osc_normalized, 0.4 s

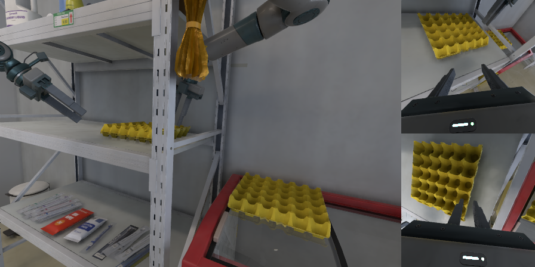R 604 -415 1056, 33 20 -92, -57 -74 -36, 28. L 616 -71 1062, 6 -76 -65, -87 -36 34, 82. Camera -133 -247 1112, 93 -35 -14, -35 -94 6

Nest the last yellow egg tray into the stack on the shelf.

[-0.480, -0.299, 0.047, 0.000, 0.000, 0.000, 0.62, 0.000, 0.001, 0.000, 0.000, 0.000, 0.000, -0.29]
